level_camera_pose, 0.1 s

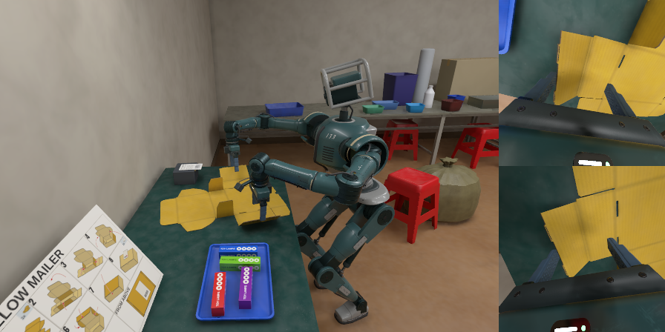R -99 600 1396, 3 99 -14, 26 -14 -95, 91. L 15 601 974, -4 99 14, -26 -14 95, 91. Base. Camera 672, -1 39 92, 100 4 0
R475650599503599486526486405091 L504650494496599514474486595091 B500500500

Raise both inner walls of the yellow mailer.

R477647593505598482526482405090 L502647500495598518474481595090
